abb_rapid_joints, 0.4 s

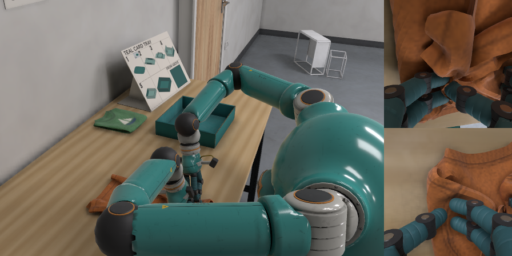R joints 99 64 -81 119 102 -68 -16, 371 -97 821, -24 24 -94, 6 97 23, 2, tips 0 -10 145, 12 10 147, -12 10 146. L joints 104 47 -83 113 -81 66 -3, 368 -4 823, -21 -24 -95, 6 -97 23, 0, tips 0 4 142, 12 -6 144, -12 -5 144. Torso joints 407. Base. Camera 157 741 1548, 24 -84 -48, -96 -29 3
T_ROB_R: MoveAbsJ [98.6,64.3,-81.2,119.4,101.9,-67.8,-15.5], vmax, fine, tool0;
T_ROB_R: g_MoveTo 2.2;
T_ROB_R: Set_thumb [0.0,-9.6,144.8];
T_ROB_R: Set_index [11.5,9.7,146.5];
T_ROB_R: Set_middle [-11.5,9.6,146.4];
T_ROB_L: MoveAbsJ [104.1,47.4,-82.6,113.1,-81.4,66.5,-3.4], vmax, fine, tool0;
T_ROB_L: g_MoveTo 0.0;
T_ROB_L: Set_thumb [0.0,4.5,142.1];
T_ROB_L: Set_index [11.5,-6.5,144.5];
T_ROB_L: Set_middle [-11.5,-5.0,144.0];
Set_torso [407.2];
Set_base [0.0,0.0,0.0];

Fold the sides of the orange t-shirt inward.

T_ROB_R: MoveAbsJ [99.0,65.7,-83.1,125.3,99.9,-65.5,-11.0], vmax, fine, tool0;
T_ROB_R: g_MoveTo 8.8;
T_ROB_R: Set_thumb [0.0,-16.6,147.8];
T_ROB_R: Set_index [11.5,9.4,146.9];
T_ROB_R: Set_middle [-11.5,9.9,146.7];
T_ROB_L: MoveAbsJ [103.8,47.6,-83.3,118.1,-83.7,65.3,1.5], vmax, fine, tool0;
T_ROB_L: Set_thumb [0.0,-17.6,127.5];
T_ROB_L: Set_index [11.5,13.3,133.7];
T_ROB_L: Set_middle [-11.5,12.8,134.3];
Set_base [-0.1,-0.2,0.0];
